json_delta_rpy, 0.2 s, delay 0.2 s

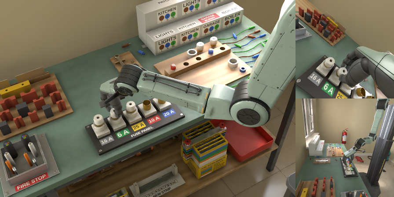R 522 304 87, 0 0 -100, 100 8 0, 24, tips 19 34 149, 31 78 150, 7 77 150, -13 52 67. Base. Camera -283 536 975, 64 -29 -71, -47 -88 -6

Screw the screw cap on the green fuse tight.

{"arm": {"position": {"x": 0.4, "y": 0.1, "z": -1.0}, "rotation": {"roll": -0.1, "pitch": -0.2, "yaw": -15.0}, "grip": 0.08}}
